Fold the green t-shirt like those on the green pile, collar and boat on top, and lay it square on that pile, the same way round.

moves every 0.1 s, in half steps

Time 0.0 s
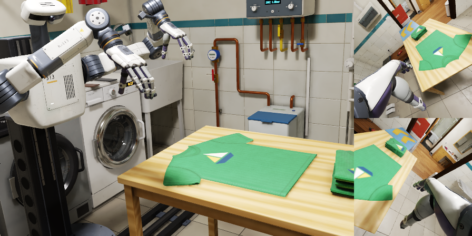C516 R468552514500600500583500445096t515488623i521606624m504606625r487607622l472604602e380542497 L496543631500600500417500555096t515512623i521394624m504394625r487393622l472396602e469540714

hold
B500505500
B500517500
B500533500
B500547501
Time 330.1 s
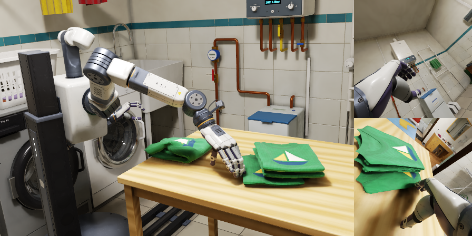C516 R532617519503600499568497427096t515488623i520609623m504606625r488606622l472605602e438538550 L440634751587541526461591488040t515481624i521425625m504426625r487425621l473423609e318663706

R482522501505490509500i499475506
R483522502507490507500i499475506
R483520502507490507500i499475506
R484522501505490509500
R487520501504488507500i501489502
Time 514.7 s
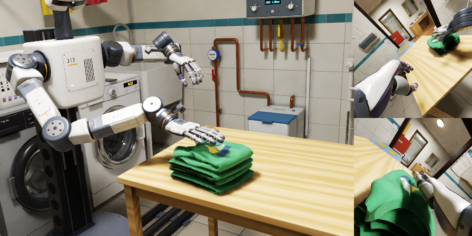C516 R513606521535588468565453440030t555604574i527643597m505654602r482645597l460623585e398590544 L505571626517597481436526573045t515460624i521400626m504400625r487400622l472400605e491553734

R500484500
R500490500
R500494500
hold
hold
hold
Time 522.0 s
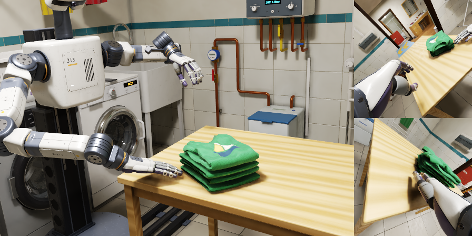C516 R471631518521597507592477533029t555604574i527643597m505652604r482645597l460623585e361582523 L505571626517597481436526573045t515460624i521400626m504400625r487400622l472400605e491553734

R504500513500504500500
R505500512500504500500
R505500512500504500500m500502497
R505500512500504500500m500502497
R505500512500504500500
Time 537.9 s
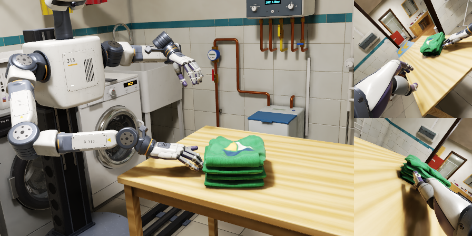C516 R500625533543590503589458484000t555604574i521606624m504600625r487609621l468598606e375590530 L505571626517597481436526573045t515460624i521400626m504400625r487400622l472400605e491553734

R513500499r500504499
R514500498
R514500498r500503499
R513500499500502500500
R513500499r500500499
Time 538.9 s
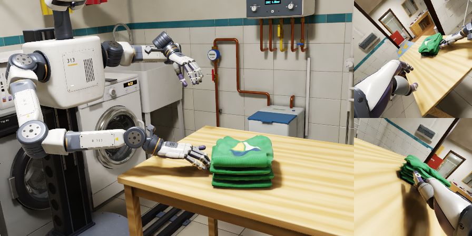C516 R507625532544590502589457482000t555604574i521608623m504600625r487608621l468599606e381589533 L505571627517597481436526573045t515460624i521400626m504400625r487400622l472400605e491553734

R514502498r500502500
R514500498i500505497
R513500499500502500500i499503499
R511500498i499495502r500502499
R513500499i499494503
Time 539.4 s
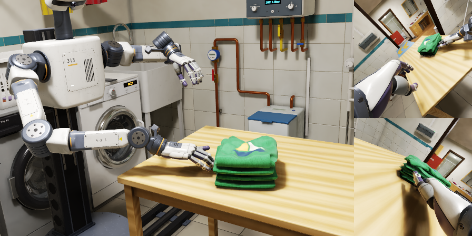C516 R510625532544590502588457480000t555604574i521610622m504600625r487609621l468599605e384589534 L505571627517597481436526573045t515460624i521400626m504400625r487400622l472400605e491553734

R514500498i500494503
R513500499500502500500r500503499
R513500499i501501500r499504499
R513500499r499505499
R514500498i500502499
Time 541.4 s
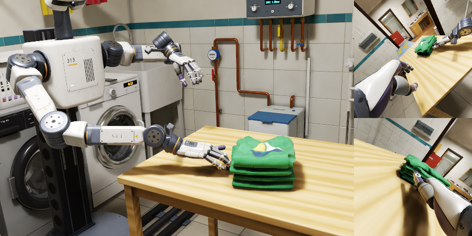C516 R522625530544590500588458477000t555604574i522609623m504600625r488615619l468599605e398585539 L505571627517597481436526573045t515460624i521400626m504400625r487400622l472400605e491553734

R514500498i500499500r501493502
R513502499r500489504
R513504499r499487504
R513504499501502501500i500496502r499492503
R514502498i499494503r499502500
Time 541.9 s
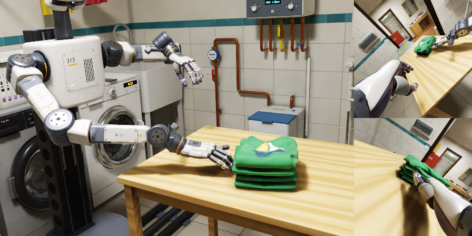C516 R525625530544590500587457476000t555604574i522608623m504600625r487601623l468599605e401584541 L505571627517597481436526573045t515460624i521400626m504400625r487400622l472400605e491553734

R514502498r500507498
R513502496i499496501r500507498
R513504496i499499500r500505498
R514500498500502500500i500503499r500507497
R513500499i501504499r500509497
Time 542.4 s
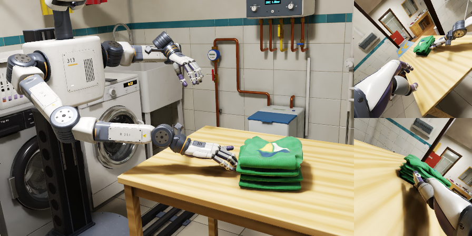C516 R529625529543590500587458475000t555604574i521605624m504600625r487610620l468599605e405582544 L505571626517597481436526573045t515460624i521400626m504400625r487400622l472400605e491553734

R513498499i501504499r500508497
R513498499i501503499
R513500499500502500500i500502499r500499501
R509502498r500493503
Rr500488504
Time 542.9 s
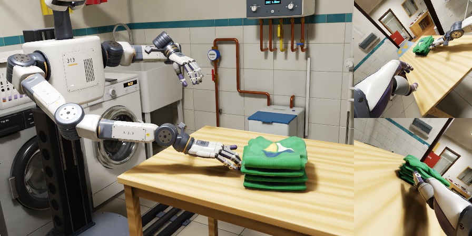C516 R531625529544590499587457474000t555604574i521606624m504600625r487611621l468599605e408580546 L505571627517597481436526573045t515460624i521400626m504400625r487400622l472400605e491553734

R501502499r500487504
Rr500497501
Rr500504499
Rr500506498
R499500501r500504498
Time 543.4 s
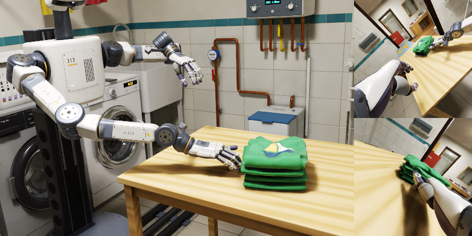C516 R531625529544590499587458474000t555604574i521606624m504600625r487608621l468599605e409580546 L505571627517597481436526573045t515460624i521400626m504400625r487400622l472400605e491553734

R491498502
R483494505
R476490506r500501500
R474488507
R483490505
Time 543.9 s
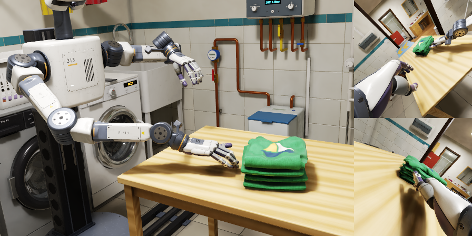C516 R527623530544590499587458474000t555604574i521606624m504600625r487610621l468599605e403583543 L505571626517597481436526573045t515460624i521400626m504400625r487400622l472400605e491553734

hold
hold
hold
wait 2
L504500499499498499500
L510502496497496497500
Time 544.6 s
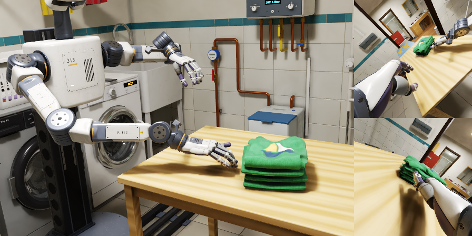C516 R526623530544590499587458474000t555604574i521606624m504600625r487610621l468599605e402583542 L506571626517597480436526572045t515460624i521400626m504400625r487400622l472400605e491553734

L516506494495494494500
L523508493492490491500
L527508491491488487500
L533508489488486484500
L533508486485486481500
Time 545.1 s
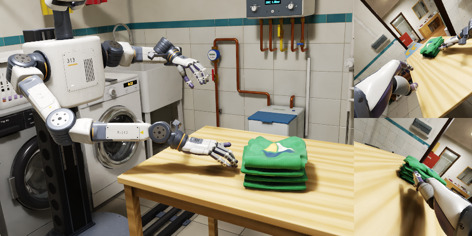C516 R526623530544590499587458474000t555604574i521606624m504600625r487610621l468599605e402583542 L512572624527593476433536565045t515460624i521400626m504400625r487400622l472400605e491556733

L533508486481488479500
L530508486480488478500
L528506486479490474500
L521504484479492474500
L512500484476496473500
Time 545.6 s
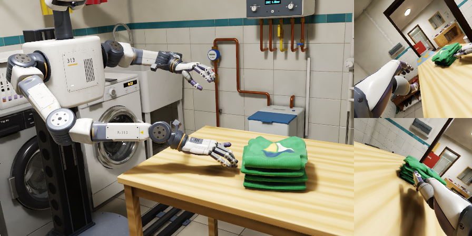C516 R526623530544590499587458474000t555604574i521606624m504600625r487610621l468599605e402583542 L520573619549579463438562549045t515460624i521400626m504400625r487400622l472400605e490562732

L504500483476498473500e493524498
L495498483477502472500e493522498
L488498484479504474500e493522501
L481498485480508478500
L475500485481510479500
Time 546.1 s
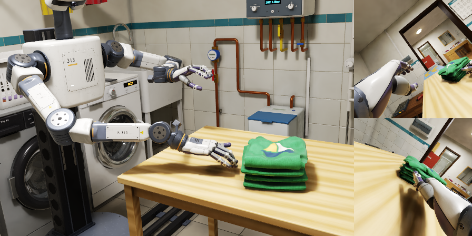C516 R526623530544590499587458474000t555604574i521607624m504600625r487610621l468599605e402583542 L518572615562558447455582536045t515460624i521400626m504400625r487400622l472400605e488568732

L472500487484510479500
L471500489487510482500
L472500490488510487500
L475500493489508488500
L479502495492506491500
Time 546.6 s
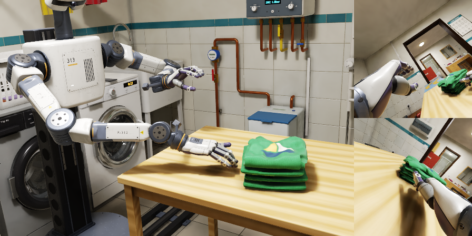C516 R526623530544590499587458474000t555604574i521607624m504600625r487610621l468599605e402583542 L511572612564543437469590530045t515460624i521400626m504400625r487400622l472400605e485573733

L486500497496506493500
L493500498
hold
L500500500
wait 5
L500498500
hold
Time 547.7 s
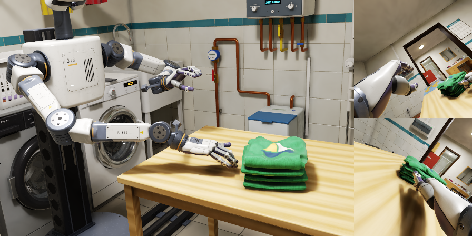C516 R526623530544590499587458474000t555604574i521607624m504600625r487610621l468599605e402583542 L510571612564541435472591529045t515460624i521400626m504400625r487400622l472400605e484574733

hold
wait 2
Le486524502
Le472548502
L500502500e459566500
Le455570495
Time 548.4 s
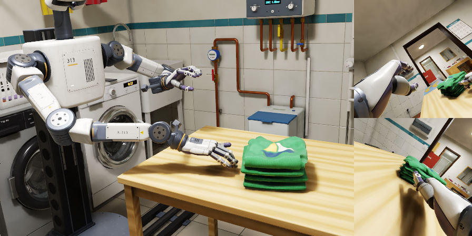C516 R526623530544590499587458474000t555604574i521607624m504600625r487610621l468599605e402583542 L510571612564541435472591530045t515460624i521400626m504400625r487400622l472400605e480581733

Le448574491
Le444576486
Le439576480
Le437574473
Le436570469
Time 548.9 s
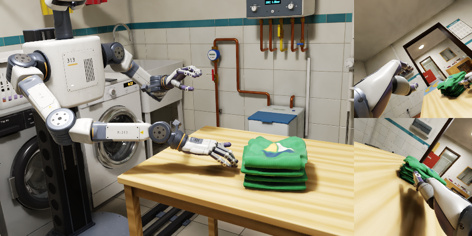C516 R526623530544590499587458474000t555604574i521607624m504600625r487610621l468599605e402583542 L510571611564541435472591530045t515460624i521400626m504400625r487400622l472400605e466600729

Le437568463
Le437562460
L500500500e440554458
R500500500 Le447544459
hold
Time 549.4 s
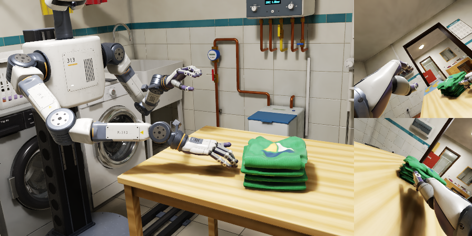C516 R526623530544590499587458474000t555604574i521607624m504600625r487610621l468599605e402583542 L510571612564541435472591530045t515460624i521400626m504400625r487400622l472400605e451614720

hold
hold
R500500500
R497500497 B500500501
R493500493 B500500503
R491500490500502500500 B500500505
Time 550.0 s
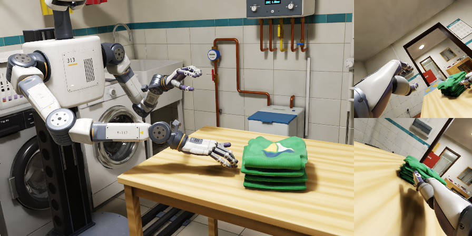C516 R526623530544590499587458474000t555604574i521607624m504600625r487610621l468599605e402583542 L510571612564541435472591529045t515460624i521400626m504400625r487400622l472400605e450615719

R488500487 B500500506
R488500484500504500500 B500500507
R484500479 B500500509
R481500477500504500500 B500500511
R479500474500506500500 B500500512
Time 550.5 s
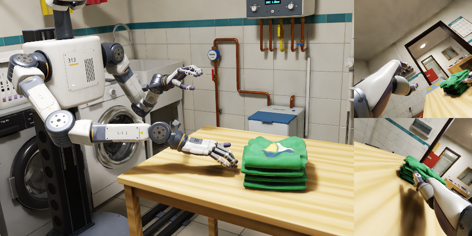C516 R526623530544590499587458474000t555604574i521607624m504600625r487610621l468599605e402584540 L511571616566541437471591529045t515460624i521400626m504400625r487400622l472400605e448615721

R477500472500506500500 B500500513
R474500469500506500500 B500500514
R473500468500506500500 B500500515
R472502466500506500500 B500500516
R469502463500506500500 B500500517
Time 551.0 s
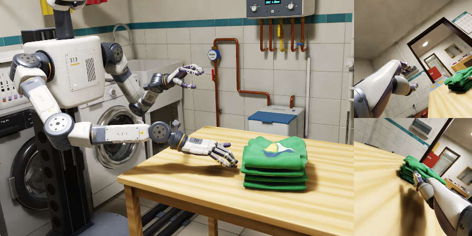C516 R526623530544590499587458474000t555604574i521607624m504600625r487610621l468599605e401586538 L513571623569541440469591527045t515460624i521400626m504400625r487400622l472400605e444615725

R468500462500508500500e470498476 B500500518
R468498462500508500500e471498477 B500500518
R468500459500508500500 B500500518
R465502459500508500500 B500500518
R466500460500508500500 B500500519
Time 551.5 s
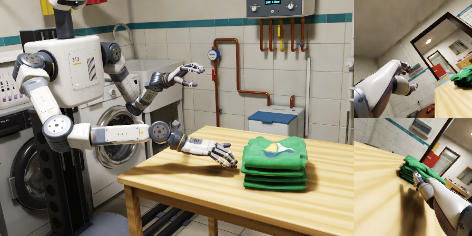C516 R526623530544590499587458474000t555604574i521607624m504600625r487610621l468599605e401587535 L515571632573541445468591525045t515460624i521400626m504400625r487400622l472400605e439615730

R468498459500508500500 B500500519
R468500462499506501500 B500500519
R468500462500506500500 B500500518
R469500463500508500500 B500500517
R469502463501508501500 B500500516
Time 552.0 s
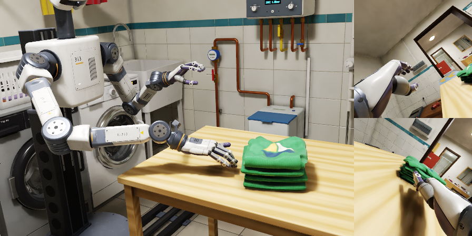C516 R526623530544590499587458474000t555604574i521607624m504600625r487610621l468599605e401588533 L516571642576541450466591523045t515460624i521400626m504400625r487400622l472400605e434615734

R472500463500506500500 B500500516
R473500465500506500500 B500500515
R476502471500506500500 B500500514
R477500472500506500500 B500500513
R480500475500504500500 B500500512
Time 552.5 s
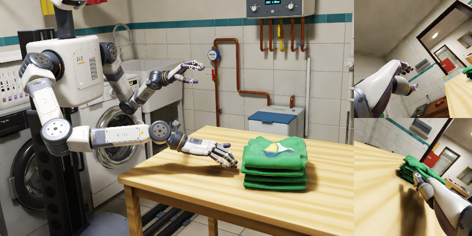C516 R526623530544590499587458474000t555604574i521607624m504600625r487610621l468599605e401588531 L516571649579541454465591521045t515460624i521400626m504400625r487400622l472400605e429615737

R481500479500504500500 B500500510
R484500479500504500500 B500500509
R487500482 B500500508
R491500487500502500500 B500500506
R492500491 B500500504
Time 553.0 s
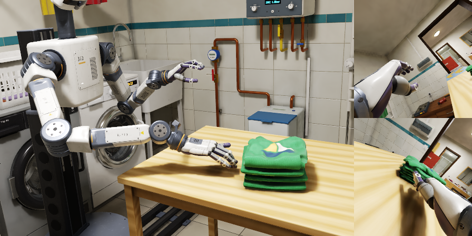C516 R526623530544590499587458474000t555604574i521607624m504600625r487610621l468599605e401588530 L516571654580541456464591520045t515460624i521400626m504400625r487400622l472400605e427615739

B500500503
R497500497
R496502496500502500500 B500500501
R492502491 B500500503
R487500485500504500500 B500500507
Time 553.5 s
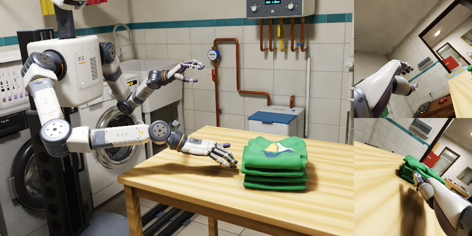C516 R526623530544590499587458474000t555604574i521607624m504600625r487610621l468599605e401589529 L516571655580541457464591520045t515460624i521400626m504400625r487400622l472400605e426615739

R484498479500504500500e485492487 B500500510
R479500474500506500500 B500500512
R475498466500506500500 B500500515
R469502463500506500500 B500500517
R465500459500508500500 B500500519
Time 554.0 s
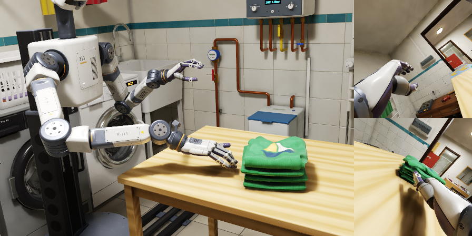C516 R526623530544590499587458474000t555604574i521607624m504600625r487610621l468599605e401587527 L516571661582541460463591518045t515460624i521400626m504400625r487400622l472400605e422615741

R462500456500508500500 B500500520
R460498450500510500500 B500500522
R458500449500510500500 B500500523
R456500448500510500500 B500500525
R456500448500510500500 B500500525
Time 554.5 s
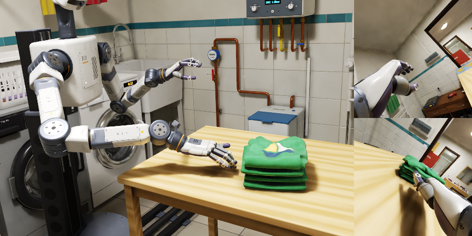C516 R525623529544590499587458473000t555604574i521607624m504600625r487610621l468599605e401586525 L515571672585541467462591515045t515460624i521400626m504400625r487400622l472400605e415615745

R456500448500510500500 B500500525
R457500450501510501500 B500500524
R458502449501510501500 B500500523
R460500450500510500500 B500500522
R461502454500508500500e463482480 B500500521
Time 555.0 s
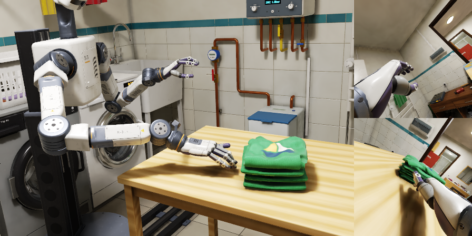C516 R525623529543590499587458473000t555604574i521607624m504600625r487610621l468599605e402584523 L512571685588541475461591512045t515460624i521400626m504400625r487400622l472400605e407615748

R464500457500508500500e466480480 B500500520
R468500462499508501500 B500500518
R473500468499506501500 B500500516
R477500472500506500500 B500500513
R481500477 B500500511
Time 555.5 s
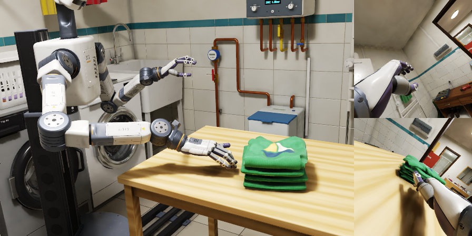C516 R526623529543590499587458474000t555604574i521607624m504600625r487610621l468599605e402580520 L510571694589541480460591509045t515460624i521400626m504400625r487400622l472400605e401615750

R487500482 B500500508
R492500488500502500500 B500500505
hold
R499500499
hold
hold
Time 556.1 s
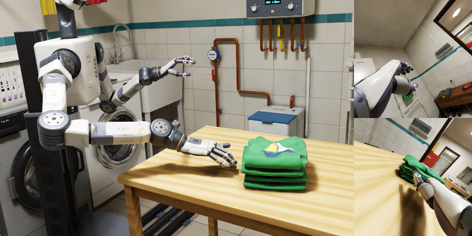C516 R525623529543590499587458473000t555604574i521607624m504600625r487610621l468599605e403579520 L509571696589541482460591508045t515460624i521400626m504400625r487400622l472400605e399615751

hold
R499500499
R497500497 B500500501
R496500496 B500500502
R496500496500502500500 B500500503
R495500494 B500500503
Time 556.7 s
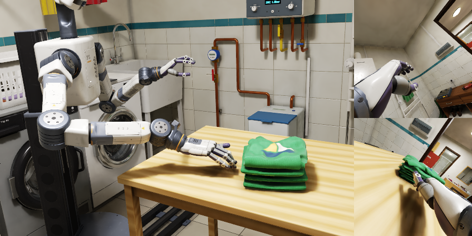C516 R525623529543590498587458473000t555604574i521607624m504600625r487610621l468599605e403578520 L509571697590541482460591508045t515460624i521400626m504400625r487400622l472400605e399615751

R495500494 B500500503
R493500490500502500500 B500500504
R493500490 B500500505
R491500490500502500500 B500500506
R489500488500502500500 B500500506
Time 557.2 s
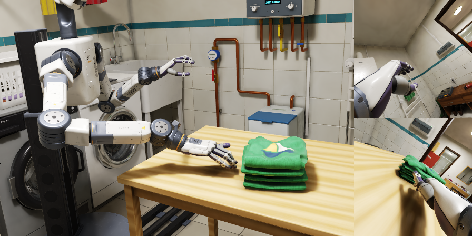C516 R525623529543590499587458474000t555604574i521607624m504600625r487610621l468599605e403578519 L508571699590541484460591508045t515460624i521400626m504400625r487400622l472400605e397615751

R487500485 B500500506
R488500484500504500500 B500500507
R487500482 B500500508
R487500482500504500500 B500500508
R485498481500504500500 B500500508
